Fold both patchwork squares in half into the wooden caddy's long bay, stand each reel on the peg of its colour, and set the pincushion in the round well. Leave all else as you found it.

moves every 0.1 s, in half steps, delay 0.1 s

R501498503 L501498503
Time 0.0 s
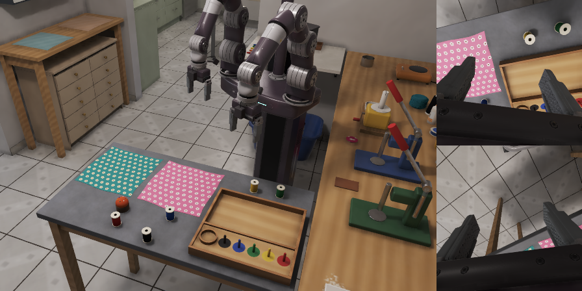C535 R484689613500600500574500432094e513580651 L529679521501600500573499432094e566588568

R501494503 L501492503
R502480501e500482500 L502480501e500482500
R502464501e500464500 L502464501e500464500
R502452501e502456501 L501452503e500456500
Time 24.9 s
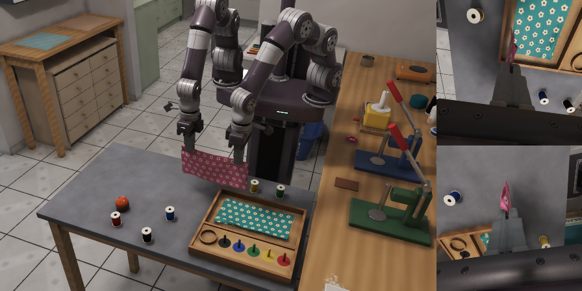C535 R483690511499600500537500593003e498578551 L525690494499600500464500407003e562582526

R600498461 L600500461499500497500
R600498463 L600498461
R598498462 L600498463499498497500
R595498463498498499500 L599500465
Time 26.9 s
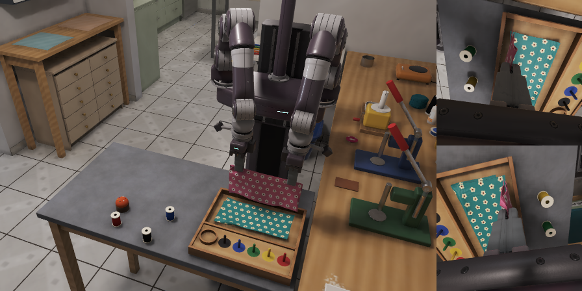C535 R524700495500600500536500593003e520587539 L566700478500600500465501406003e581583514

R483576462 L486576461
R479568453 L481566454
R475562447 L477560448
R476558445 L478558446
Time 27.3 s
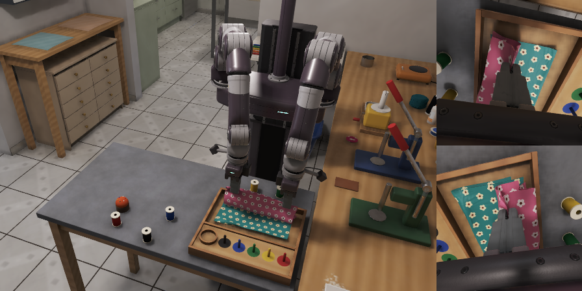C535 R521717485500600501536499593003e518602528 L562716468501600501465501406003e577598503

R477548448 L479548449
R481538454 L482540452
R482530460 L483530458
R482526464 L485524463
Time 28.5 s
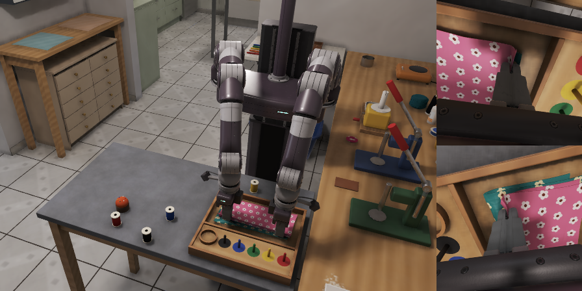C535 R515730469500600500536500593003e514624520 L556729453500600500465500406005e574618493

R497496496 L497496496
R495494488 L494494490
R493490483 L492490485
R493476487 L494474486
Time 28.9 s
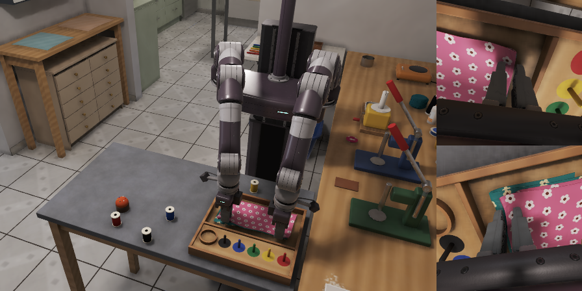C535 R514729467500600500536500593014e514625519 L555729451500600500465500406014e573619493

R495454493 L496454494
R491428509 L497430510
R482410522500500500540 L496416529500502500540
R456424543500500500540 L490438560500502500540
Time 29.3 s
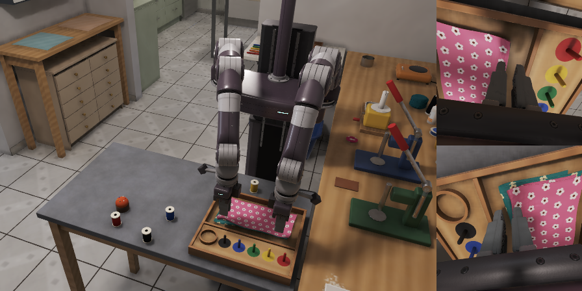C535 R512718467500600500536500593014e513618520 L555717450500600500465500406016e574612495

R430448559500500500540 L483472586500500500524
R415466566501500498514 L479492595
R412474567 L478500596
R414476568 L480504600
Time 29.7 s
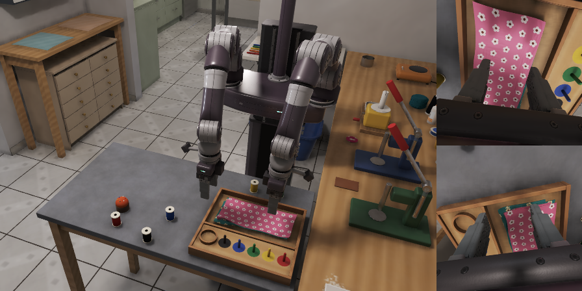C535 R496707479501600499536500593060e505602528 L551711468500600499464499407054e572599504

R414474571 L481504603
R414474571 L481502603
R414474568 L480502600
R414474568 L480504600
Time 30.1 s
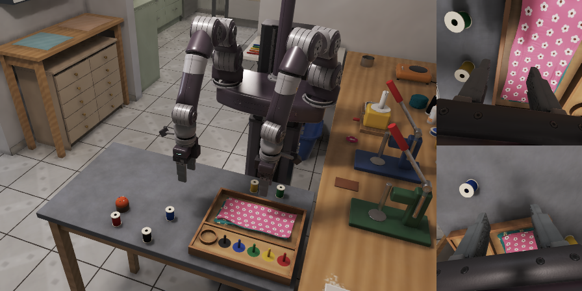C535 R477702493501600499536500593060e494593537 L546712490500600499464499407054e566594514

R416476567 L481504596
R428480558 L485502582
R446484544 L490502564
R472490524 L495500536
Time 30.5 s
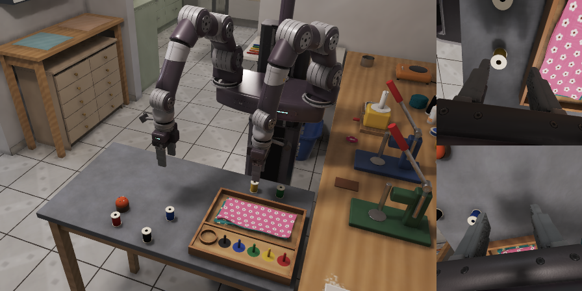C535 R460697506501600499536500593060e484588546 L542713509500600499464499407054e560591524

R492496507
hold
L502500501
hold
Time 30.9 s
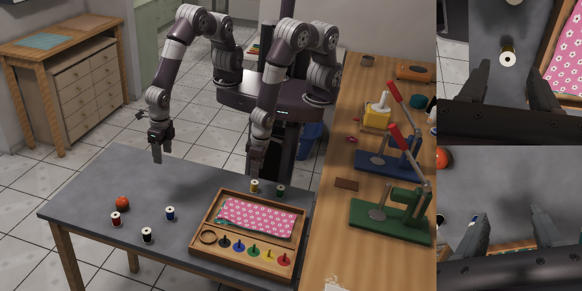C535 R457696508501600500536500593060e482587547 L541713512500600500464500407054e559590526

hold
hold
hold
hold
L500528504
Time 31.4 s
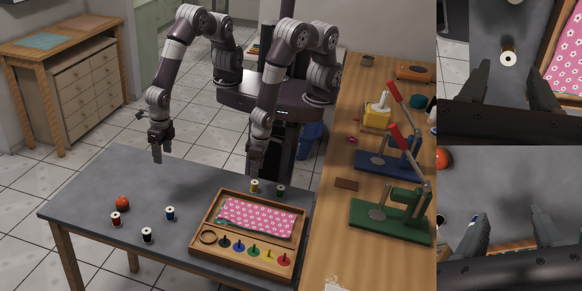C535 R457696508501600500536500593060e482587547 L541713512500600500464500407054e559590526

L499556506
L500566504
L501566503
L504560502
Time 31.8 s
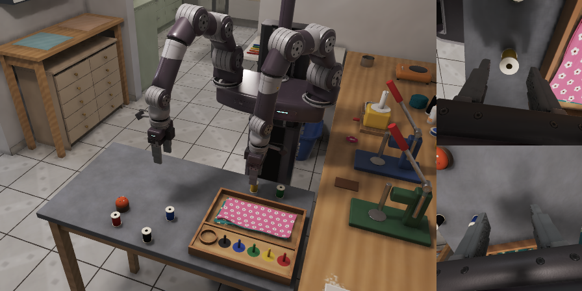C535 R457696508501600500536500593060e482587547 L541723512500600500464500407054e555599523

L504548502
L504526502
hold
hold
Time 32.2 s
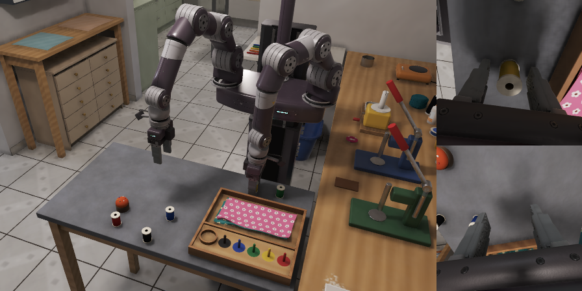C535 R457696508501600500536500593060e482587548 L541734512500600500464500407054e551609521

hold
L502500501
L502500501500500500471
hold
hold
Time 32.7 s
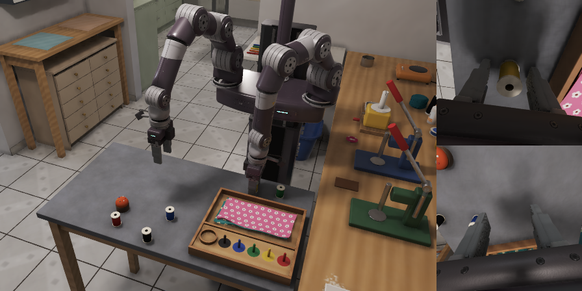C535 R457696508501600500536500593060e482587547 L541734512500600500464500407041e551609521

hold
L502492501
L502466501500500500495
Re500504500 L501436503e512442511
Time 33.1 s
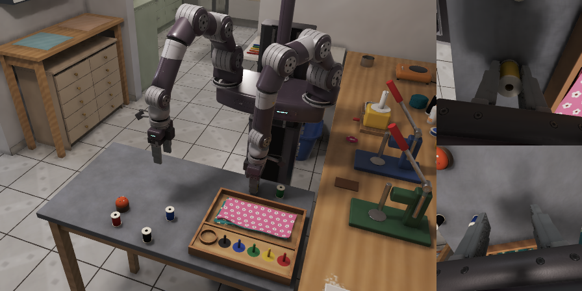C535 R457696508501600500536500593060e482587547 L541734512500600500464500407030e552608521

Re500494496 L501414503
L502406501
L502420501
R504498502 L502438501
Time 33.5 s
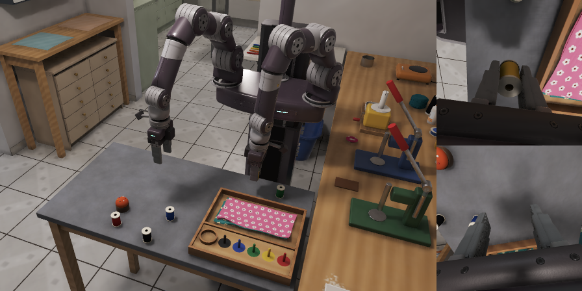C535 R457696508501600500536500593060e482587547 L541717513500600500464500407030e557593525

L502466501
L502488501
hold
hold
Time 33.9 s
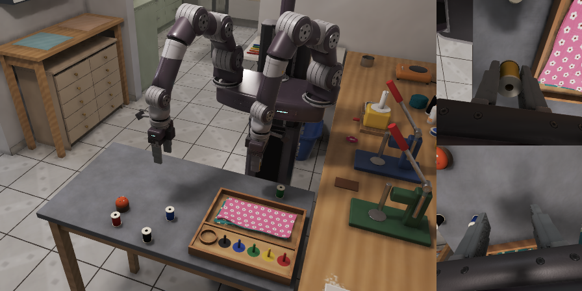C535 R457696508501600500536500593060e482587547 L541708513500600500464500407030e560586528

hold
hold
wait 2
B501498500
B504492500
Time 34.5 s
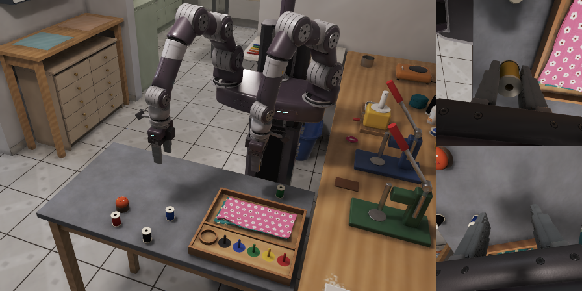C535 R457696508501600500536500593060e482587547 L541708513500600500464500407030e560586528

B509483500
B514474501
B518465501
B522458501
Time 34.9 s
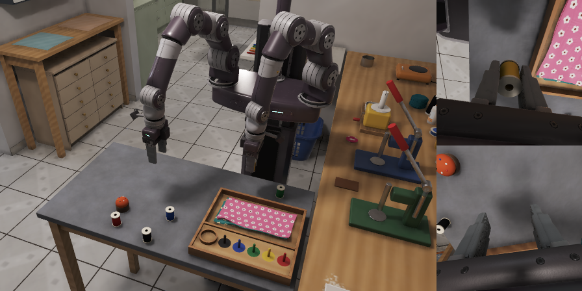C535 R451696507500600500536500593060e475587546 L534708512500600500464500407030e553586527

L497498501 B525452501
B527448501
B529445501
B530442502
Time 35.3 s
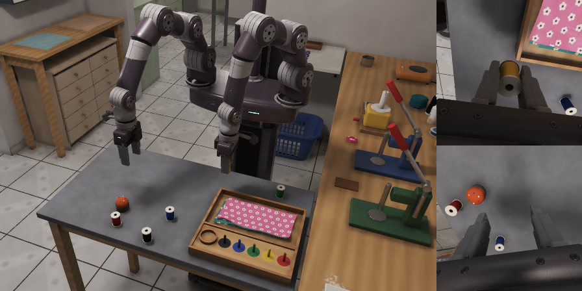C535 R427696504501600500535500594060e451587543 L510708509500600500465500406030e530586524

B531442502
B530443501
B529444501
B527448501
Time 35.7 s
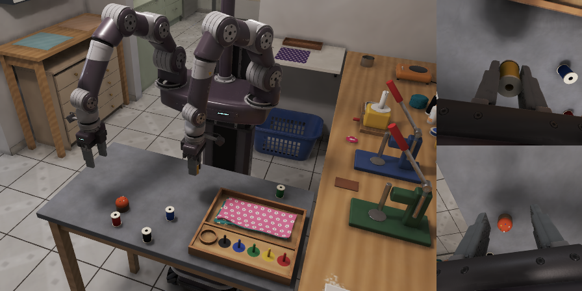C535 R398696500501600500535500594060e423587540 L482708505500600500465500406030e501586521

B525453501
B521460501
B517466501
B514474501
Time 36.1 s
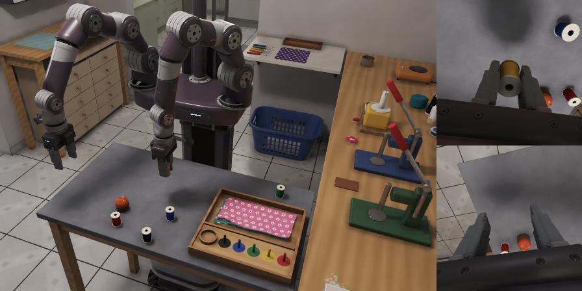C535 R374697497501600500535500594060e399587537 L458708502501600500465500406030e478586518

B509483500
B504492500
hold
hold
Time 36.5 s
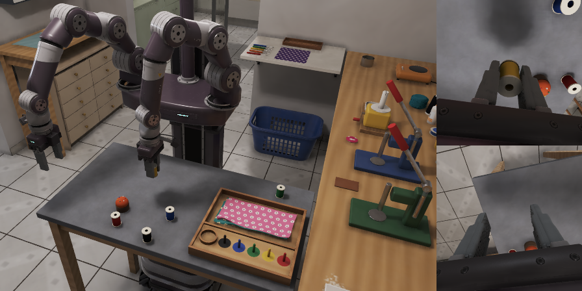C535 R365697496501600500534499594060e390587536 L449708501501600500466500406030e469586517

hold
hold
hold
hold
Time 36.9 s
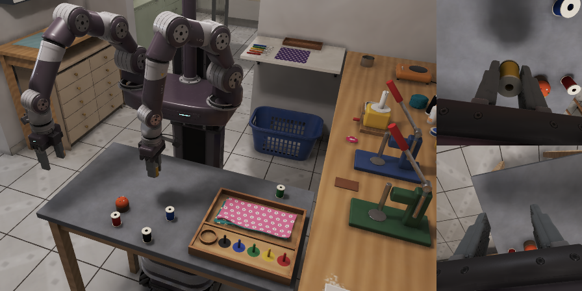C535 R366696496501600500534500594060e390587535 L450708501500600500466500406030e469586517

hold
hold
L530498481
L557500459
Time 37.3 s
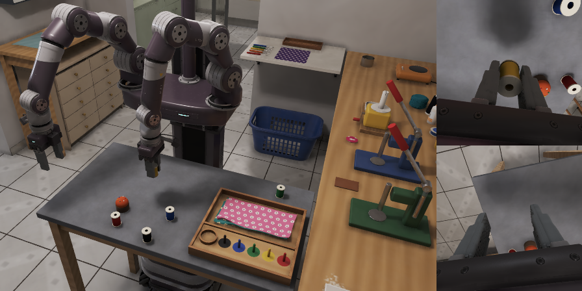C535 R366696496501600500534500594060e390587535 L449708501500600500466500406030e469586517

L572500447
L582500441
L585498438
L585498438
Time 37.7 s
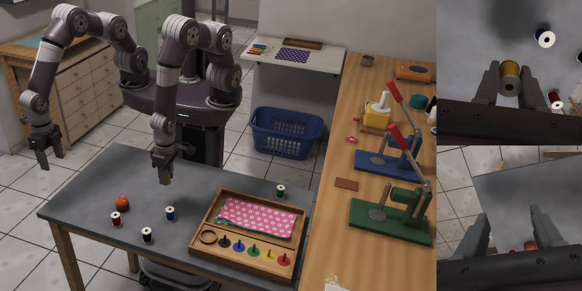C535 R366696496501600500534500594060e390587535 L464709490499600501466501406030e478586509

L585498438
L585500438
L585500438
L585500438498502499500
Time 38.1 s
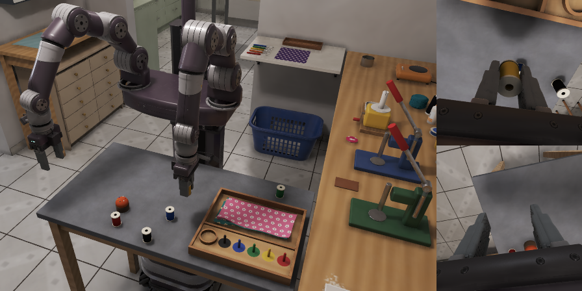C535 R366696496501600500534500594060e390587536 L482709477499600501466500406030e492587500

L585500438
L585498438
L585498440
L585500438
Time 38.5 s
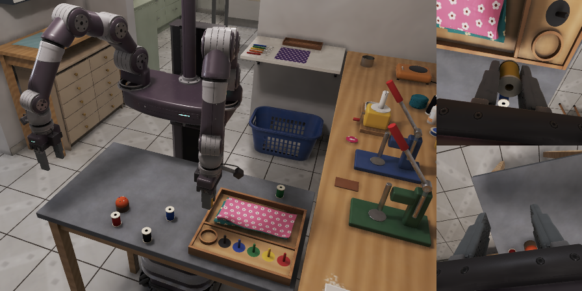C535 R366696496501600500534500594060e390587536 L501709463499600501465500406030e505590494

L585500438
L585498438
L584498437
L584500437
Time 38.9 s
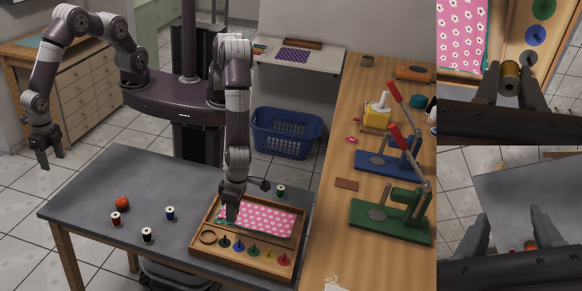C535 R366696496501600500534500594060e390587536 L517709451499600501465500406030e516595489

L584500437
L580498440
L570498450
L552498464
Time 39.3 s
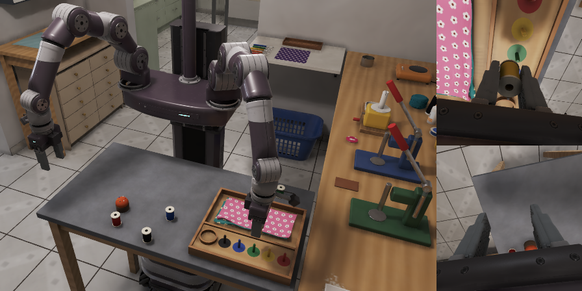C535 R366696496501600500534500594060e390587536 L537709435499600501465501406030e526604484

L528496481498502499500
hold
L500496500
hold
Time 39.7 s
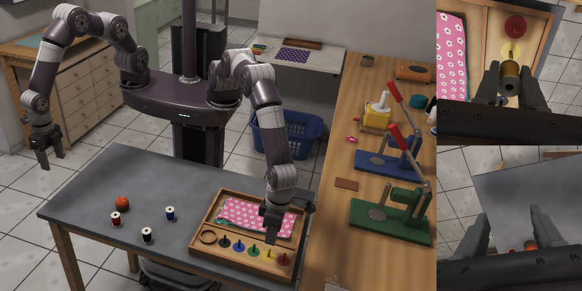C535 R366696496500600500534500594060e390587536 L545709430499600500464500407030e530608482

L499502502
L500518500
L501534498
L500536500
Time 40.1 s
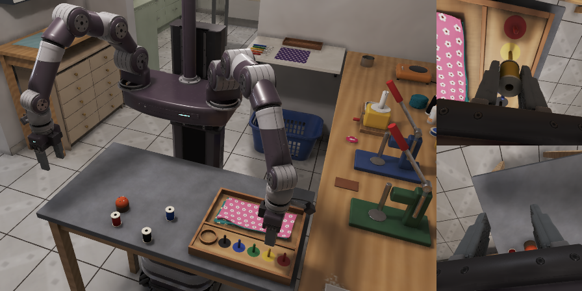C535 R366696496501600500534500594060e390587536 L545711430500600500464500407030e530610481

L499530502
L501530503
L501532503498500499500
L499534502
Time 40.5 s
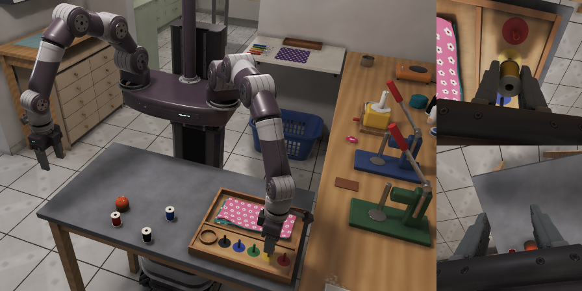C535 R366696496501600500534500594060e390587536 L545718430499600501464500407030e531616480

L498534504
L499520502
L501504503
hold
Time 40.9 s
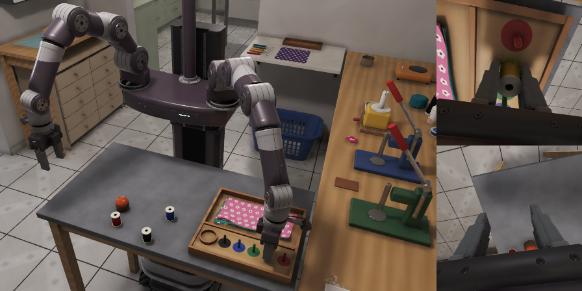C535 R366696496501600500534500594060e390587536 L545726429500600500464500407030e531622478

hold
hold
hold
L499498502500500500520
hold
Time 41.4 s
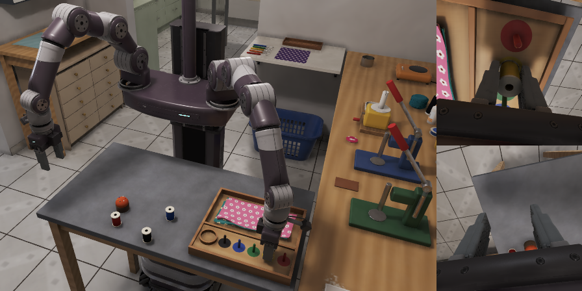C535 R366696496501600500534500594060e390587536 L545726429500600500464500407030e531622479

hold
hold
L499478502
L501446503
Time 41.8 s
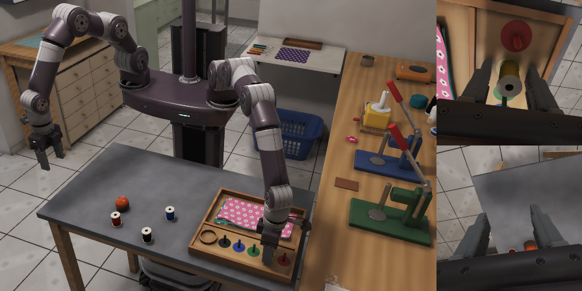C535 R366696496501600500534500594060e390587536 L545726430500600500464500407050e531622478

L486426506
L456426511
L428444517500500500505
L408476523
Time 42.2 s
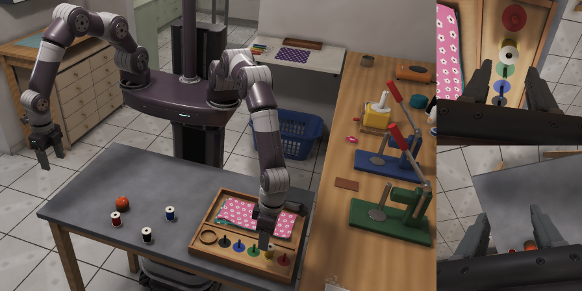C535 R366696496500600500534500594060e390587536 L541713430500600499464499407050e528610481

L396496523
L393504524502500501500
L396502523
L393502524
